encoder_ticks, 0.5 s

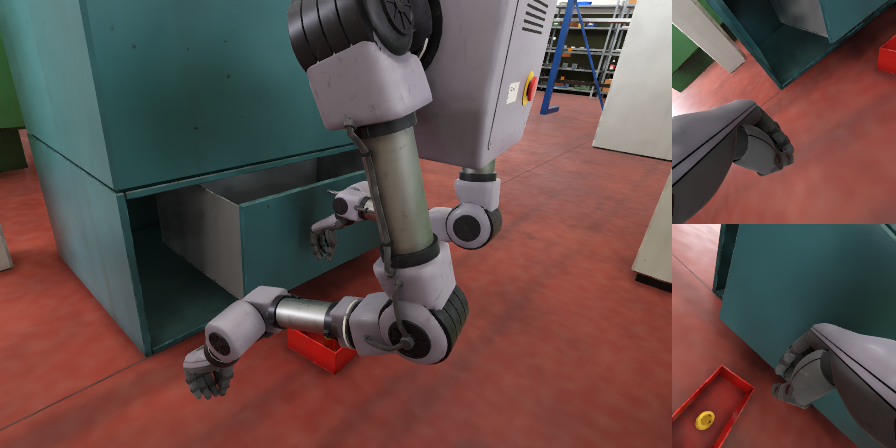R joints -15 -6 104 -4 -53 -3, 383 -239 294, -3 0 -100, 100 1 -3, 13, tips 15 32 124, 22 59 126, 5 61 125, -12 60 121, -31 61 109. L joints -24 -6 97 1 -42 -13, 299 219 218, -8 1 -100, -99 14 8, 0, tips 15 -43 124, 21 -53 125, 5 -50 125, -11 -51 122, -29 -52 109. Torso joints 48. Base. Camera -203 603 858, 50 -76 -41, -82 -56 5
1873,1983,3231,2005,1440,2016,13,15,32,124,22,59,126,5,61,125,-12,60,121,-31,61,109,1778,1975,3154,2062,1573,1902,0,15,-43,124,21,-53,125,5,-50,125,-11,-51,122,-29,-52,109,48,0,0,2048

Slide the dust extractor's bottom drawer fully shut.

1899,1978,3269,1958,1372,2087,0,15,42,125,21,51,126,5,51,125,-12,52,122,-29,53,109,1777,1975,3155,2062,1573,1902,0,15,-45,123,21,-51,124,5,-49,125,-11,-51,122,-29,-52,109,48,0,0,2048
